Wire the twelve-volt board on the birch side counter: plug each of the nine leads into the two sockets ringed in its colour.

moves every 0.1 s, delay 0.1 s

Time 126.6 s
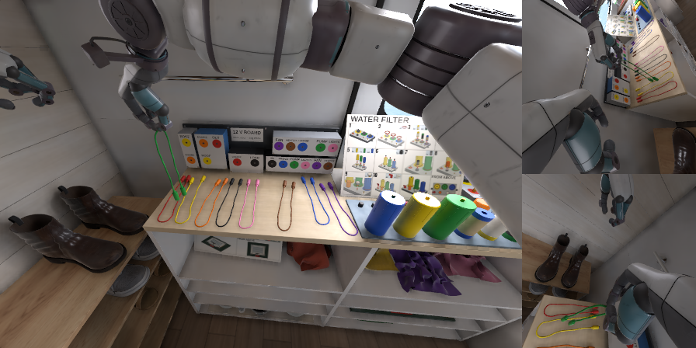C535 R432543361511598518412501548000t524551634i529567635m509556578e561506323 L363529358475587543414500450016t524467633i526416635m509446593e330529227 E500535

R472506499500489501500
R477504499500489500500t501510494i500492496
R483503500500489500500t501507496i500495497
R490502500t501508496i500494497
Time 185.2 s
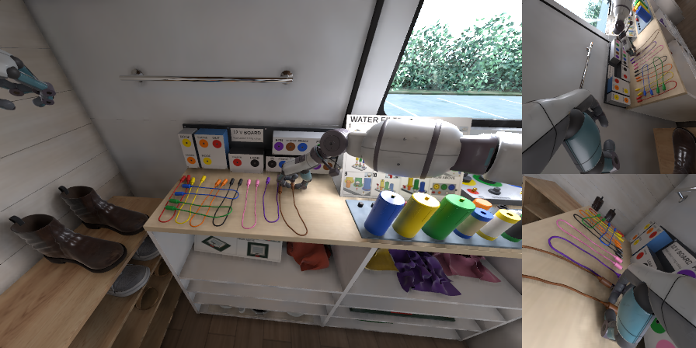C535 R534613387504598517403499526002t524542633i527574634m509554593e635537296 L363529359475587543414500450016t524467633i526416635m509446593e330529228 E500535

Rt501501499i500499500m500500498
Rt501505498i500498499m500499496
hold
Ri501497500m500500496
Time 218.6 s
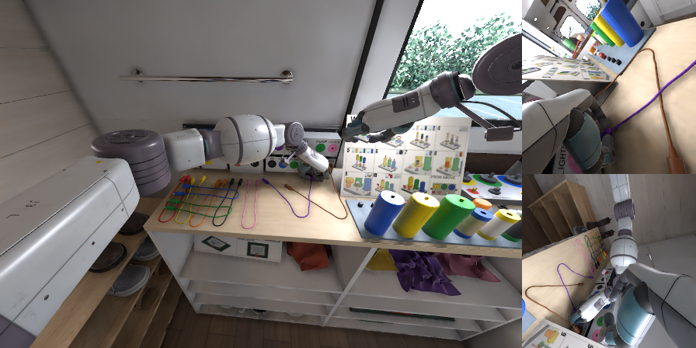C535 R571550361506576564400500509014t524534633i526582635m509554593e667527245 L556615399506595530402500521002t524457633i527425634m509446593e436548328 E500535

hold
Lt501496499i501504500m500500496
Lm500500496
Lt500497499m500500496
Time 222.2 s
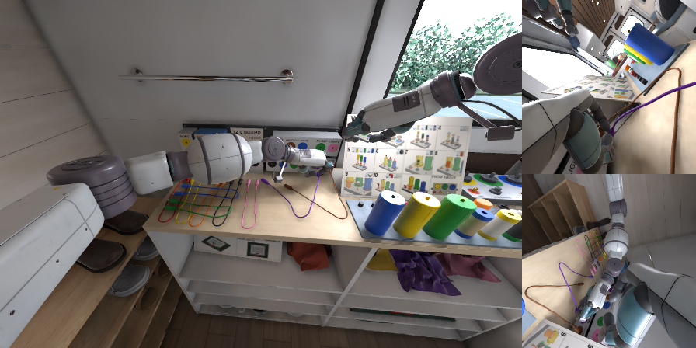C535 R571550361506576564400500509014t524534633i526582635m509554593e667527244 L559603393546581537412546509000t524455633i527428635m509444579e414560322 E500535

L500500498497500496500t502488494i502512494m500499499
Lt502492496i502508496m500499498
Lm500500499
hold
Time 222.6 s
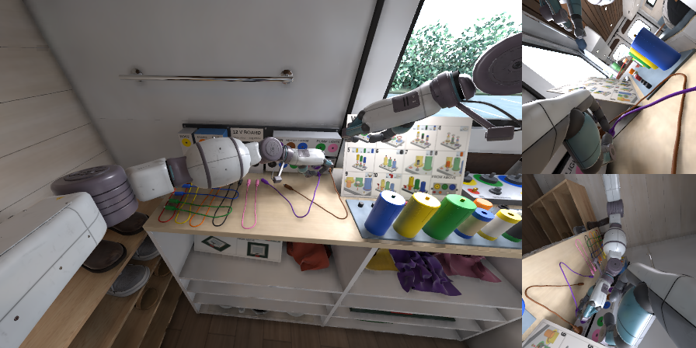C535 R571550361506576564400500509014t524534633i526582635m509554593e667526244 L559603393549580534414550507000t524455633i527428635m509443577e413566321 E500535

hold
L501500505499499500500
L501500510498498500500
L501500512
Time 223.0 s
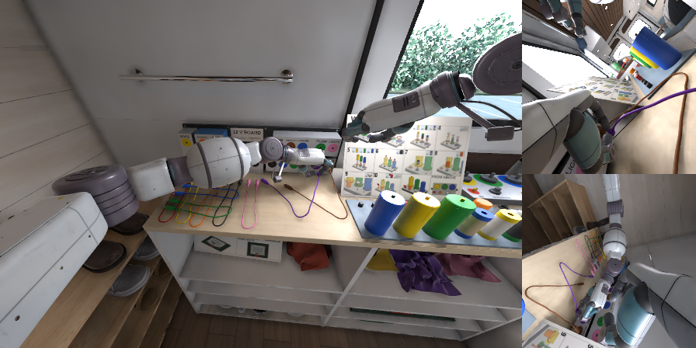C535 R571550361506576564400500509014t524534633i526582635m509554593e667526245 L560603395549580534414550505000t524455633i528428635m509444578e415566322 E500535

L501501510
L501501508
L500500506
L500500503
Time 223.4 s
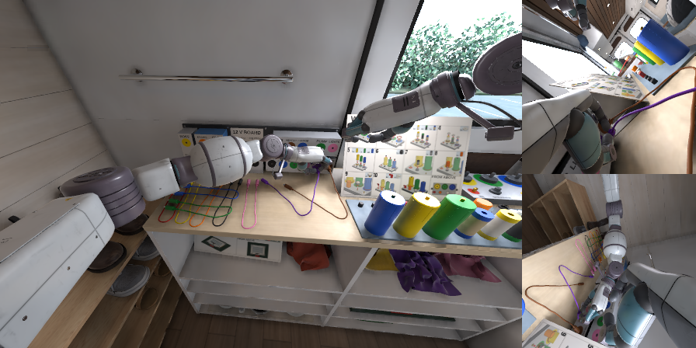C535 R571550361506576564400500509014t524534633i526582635m509554593e667526244 L560603398549581533414550505000t524455633i528428635m509444578e417567322 E500535

hold
hold
hold
L500500502
L500500504
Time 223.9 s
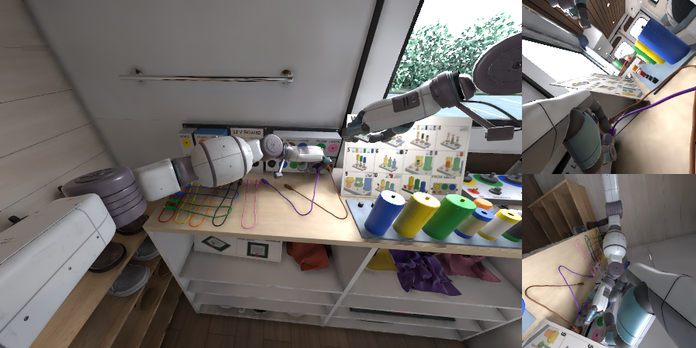C535 R571550361506576564400500509014t524534633i526582635m509554593e667526245 L560603398549581534414550505000t524455633i528428635m509444578e417568322 E500535

hold
hold
hold
L500499502t502490496i501510495m500500501
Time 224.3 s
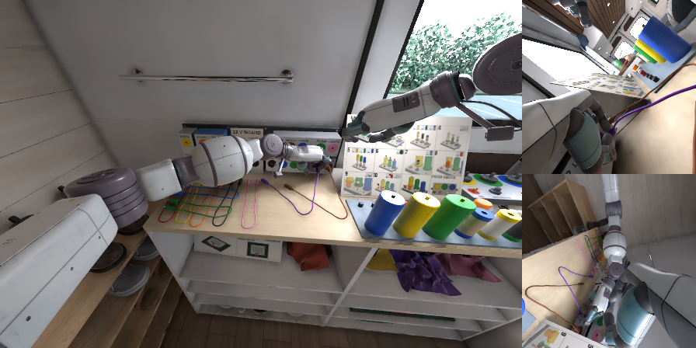C535 R571550361506576564400500509014t524534633i526582635m509554593e667527245 L560603399549581534414550505000t524455633i528428635m509444578e418568322 E500535

L500500504t502487494i502513493
L501500504t502486494
L501500504t502487494i502510495
L501499504t502487493i502510495
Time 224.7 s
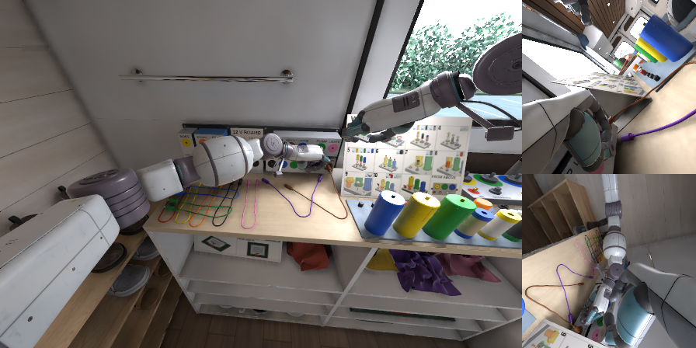C535 R571550361506576564400500509014t524534633i526582635m509554593e667526244 L560603400549581534414550505000t525449631i529434632m509444579e419568322 E500535

L500500503t502485492i502513493
L500500502t503482490i501516491
Lt503480488i499517490
Lt505477485i503521486
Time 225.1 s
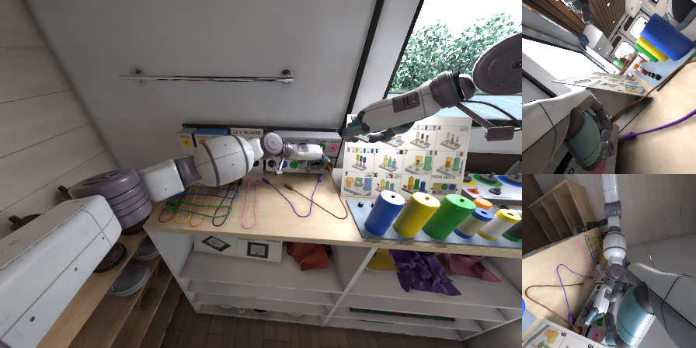C535 R571550361506576564400500509014t524534633i526582635m509554593e667527245 L560603401549581534414550505000t523448631i529435633m509444578e420569322 E500535

Lm500500499
L500500500500500500500t505481487i504518488m500499497
Lt504485490i503514491
Lt503489492i502510493m500499497
Lt502493495i502506496m500499497
Lt502498497i502501498m500499497
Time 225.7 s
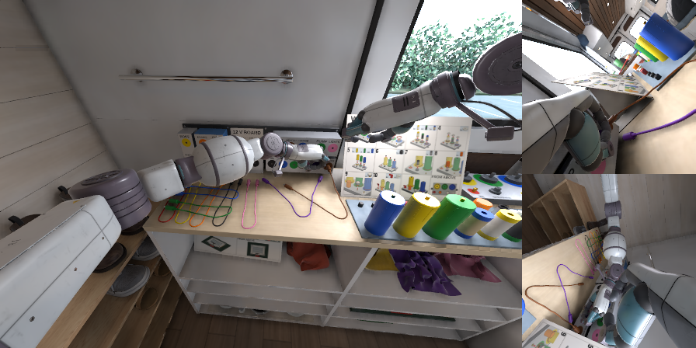C535 R571550361506576564400500509014t524534633i526582635m509554593e667527245 L560603401549580534414550505000t523448631i528435633m509443575e419569322 E500535

Lt501501498i501499500
L498498498t500505500i499494502m500501502
L496494495t500514502i499487503m500504508
L494491492t500519502i499482503m500505514
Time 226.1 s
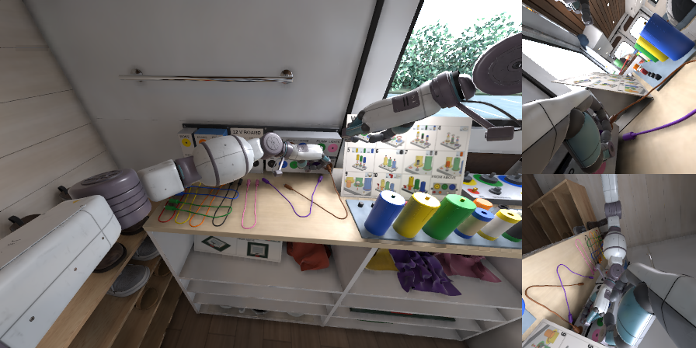C535 R571550361506576564400500509014t524534633i526582635m509554593e667526244 L560602401549580534414550505000t524452631i529431634m509443575e418568322 E500535

L493489491i498486501m500501512
L492488490t500507501i498493500m500500508
L493488490i498499500m500498507
L493489491i499501500
